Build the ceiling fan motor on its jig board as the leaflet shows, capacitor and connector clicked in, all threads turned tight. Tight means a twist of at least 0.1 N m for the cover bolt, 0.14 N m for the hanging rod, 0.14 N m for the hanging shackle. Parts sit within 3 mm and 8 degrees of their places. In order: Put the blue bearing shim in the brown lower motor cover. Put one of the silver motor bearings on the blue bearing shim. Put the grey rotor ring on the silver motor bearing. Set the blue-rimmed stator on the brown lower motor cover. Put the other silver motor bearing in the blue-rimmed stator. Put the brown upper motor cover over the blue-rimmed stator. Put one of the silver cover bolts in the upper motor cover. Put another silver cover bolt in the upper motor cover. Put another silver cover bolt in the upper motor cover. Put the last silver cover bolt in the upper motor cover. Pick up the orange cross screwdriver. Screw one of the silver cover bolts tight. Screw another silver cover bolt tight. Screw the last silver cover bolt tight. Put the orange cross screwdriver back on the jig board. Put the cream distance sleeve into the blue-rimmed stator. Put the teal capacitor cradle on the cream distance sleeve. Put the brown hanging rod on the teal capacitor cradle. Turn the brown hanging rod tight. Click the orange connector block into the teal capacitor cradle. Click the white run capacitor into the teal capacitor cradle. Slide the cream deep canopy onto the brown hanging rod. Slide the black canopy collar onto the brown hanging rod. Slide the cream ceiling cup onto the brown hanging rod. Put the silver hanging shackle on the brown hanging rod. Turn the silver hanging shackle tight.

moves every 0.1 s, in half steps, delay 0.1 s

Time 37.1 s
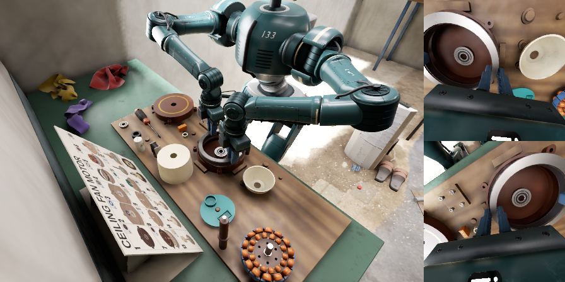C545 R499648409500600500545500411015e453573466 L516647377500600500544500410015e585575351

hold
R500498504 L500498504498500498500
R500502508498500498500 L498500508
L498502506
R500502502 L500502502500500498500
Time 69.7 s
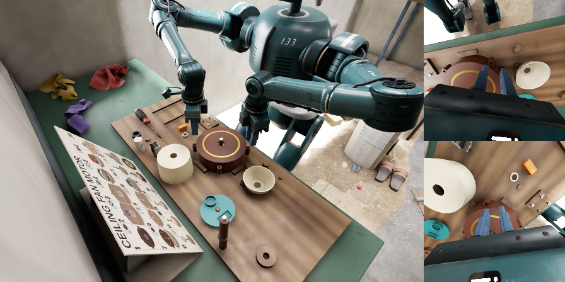C545 R485638403499600500496500600021e458562468 L533638390500600499535499406026e586566340

R529526590500472498500 L504442478500420500500e532470504
R529544584502472500500 L504442476500420498500e532472504
R527550578502474500500 L504444476502422500500e534474506
R522546562502478498500 L504444474502422500500e532474508
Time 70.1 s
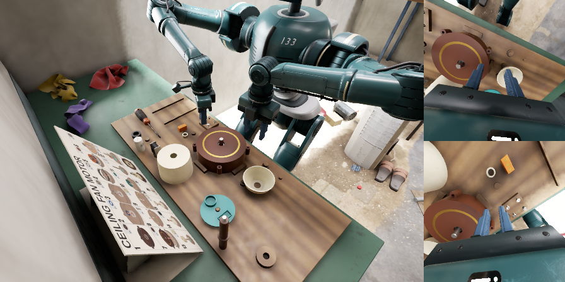C545 R491644421499600500476500597021e453562480 L533626385500600500581499441046e593560341

R514540542500482498500 L504444474500422500500e530472510
R506526520500488500500 L504444472500422498500
L504446474502422498500
L504444472502420500500
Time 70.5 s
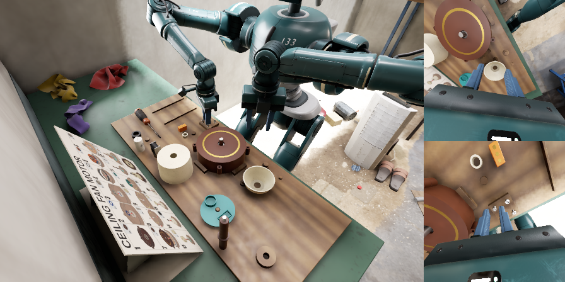C545 R494651429500600500465500594021e451566484 L534614380501600500600499494046e599555343

L504446474500420500500e524474512
R500500502 L504448474500420500500e522472514
L504448474500422500500e520474514
R500500500 L504448472500422498500e518476514
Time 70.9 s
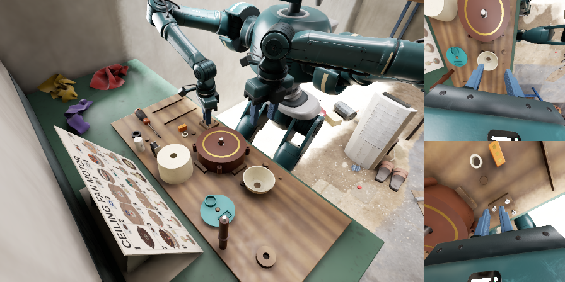C545 R494651429500600500465500594021e451566484 L535603374500600500587500550046e604550345

L504448472502420498500e516476516
L504452474500422500500
L504454474500422500500
L504456474500420500500
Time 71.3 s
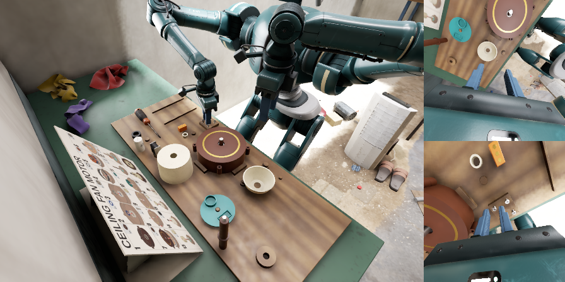C545 R494651429500600500465500594021e451566484 L535592368500600500546500589046e608545348

L504458476500420498500e508474518
L502460478500422498500e508472520
L502462478500422500500e506476518
L504468480500422500500e506480516
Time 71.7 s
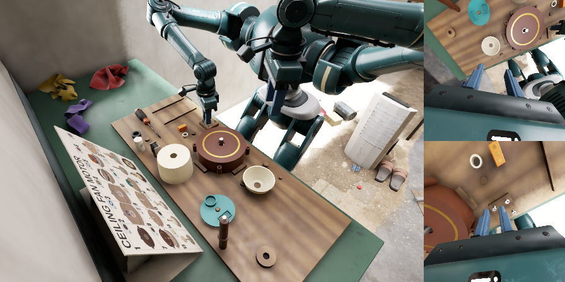C545 R494651429500600500465500594021e451566484 L536583363500600500490500599046e610540352

L504474482502424500500e506480516
L502484488502436500500
L500494494500452500500
L500500498500472498500
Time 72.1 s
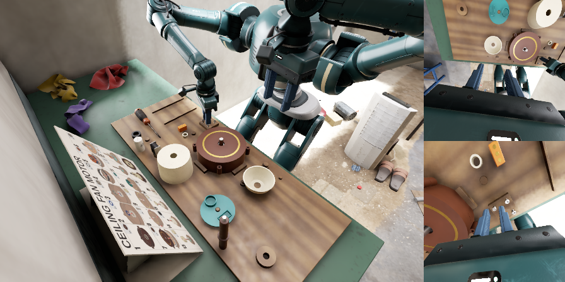C545 R494651429500600500465500594021e451566484 L537579360500600501443499582046e611537355

L500500500500488500500
L500500500500498500500
hold
hold
R500514500
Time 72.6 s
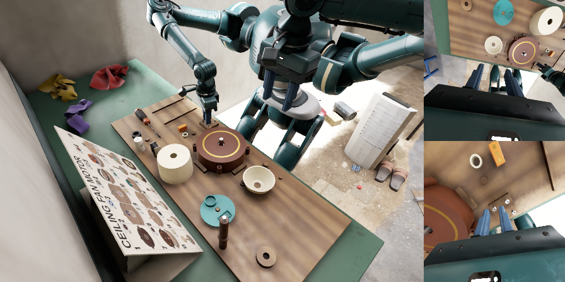C545 R494651429500600500465500594021e451566484 L537579360500600500436500577046e611536355

R500528498502502500500
R500530498
R500522498
R500512500
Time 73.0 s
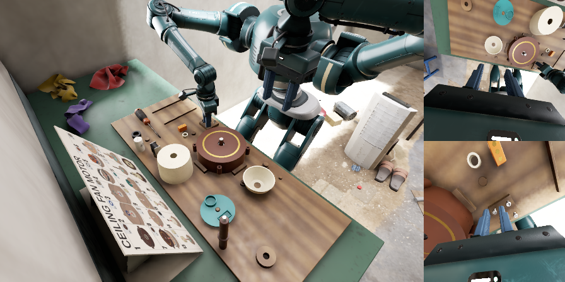C545 R494655429500600501466499594021e451568482 L537579360500600500436500577046e611536355

hold
hold
R500500500500500500488
hold
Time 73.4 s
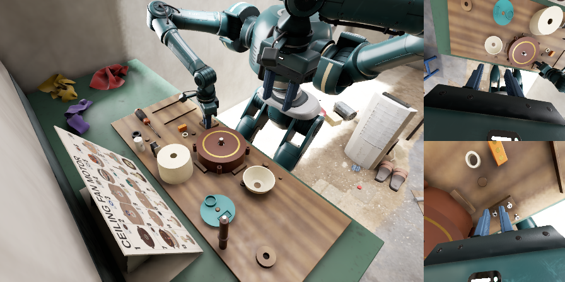C545 R494656429500600501466499594021e451569481 L537579360500600500436500577046e611536355

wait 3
R500500500500500500497
hold
hold
R502474500500498500500
R502446496500492500500e506464510
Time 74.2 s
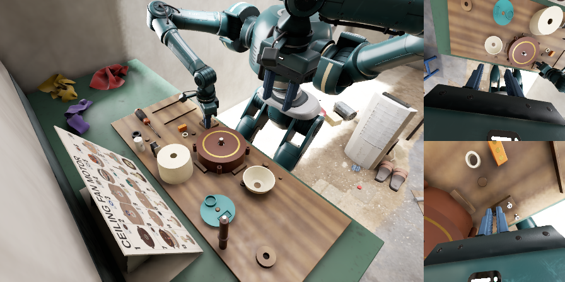C545 R494656429500600501466499594010e451569481 L537579360500600500436500577046e611536355

R504424478498480500500 L500500500
R508420460500470500500
R512428440500464500500
R513444430500462500500
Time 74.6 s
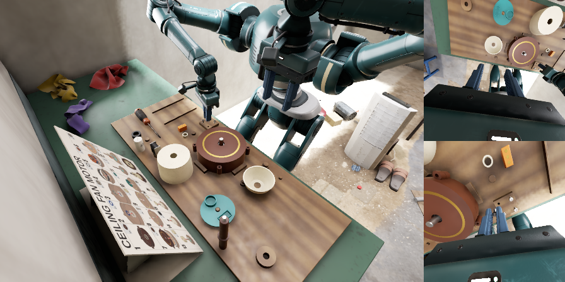C545 R495643425500600500455500589010e453562481 L536579360500600500436500577046e611536355

R513460424500462500500
R515468418500460500500
R515476416500462500500
R515482418498462500500
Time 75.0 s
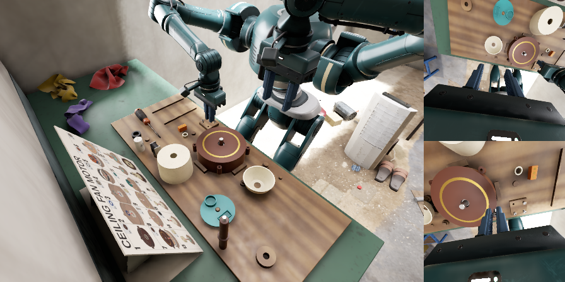C545 R497633409500600501432499573010e458560470 L536579360500600500436500577046e611536355

R515488416498462500500
R515494416498462500500
R515498416498462500500
R513502418500462500500
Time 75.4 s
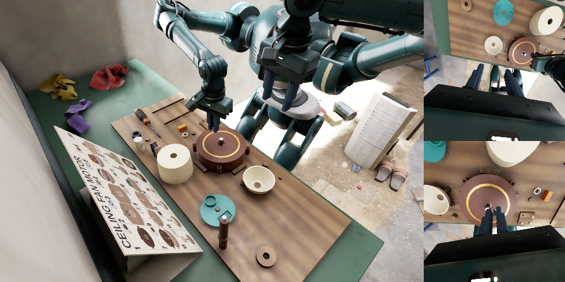C545 R501630391500600501414499552010e465562456 L536579360500600500436500577046e611536355

R513508422500462500500
R513516428498462500500
R510528438498462500500
R506540452498464500500
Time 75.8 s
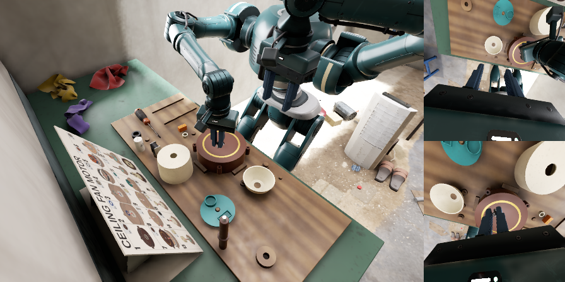C545 R504632375500600501403500526010e474568443 L536579360500600500436500577046e611536355

R502552472498476500500
R500554490
R498534498
R500514500
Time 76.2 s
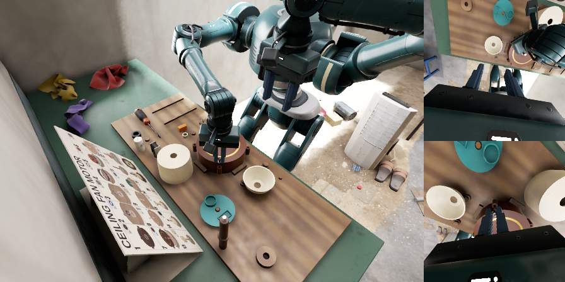C545 R505641368500600501400500509010e479575438 L536579360500600500436500577046e611536355

hold
hold
hold
R500504502498500502500
R500508502
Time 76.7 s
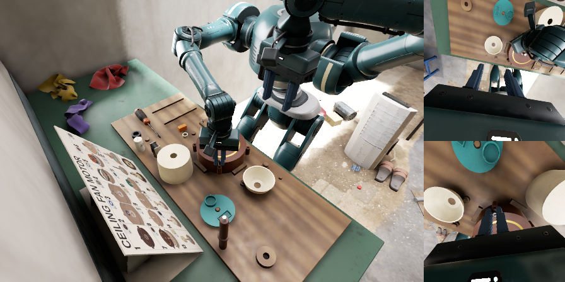C545 R505643368500600500400500509010e479576438 L536579360500600500436500577046e611536355

R500510502500500502500
R500512500
R502512500
R500512500
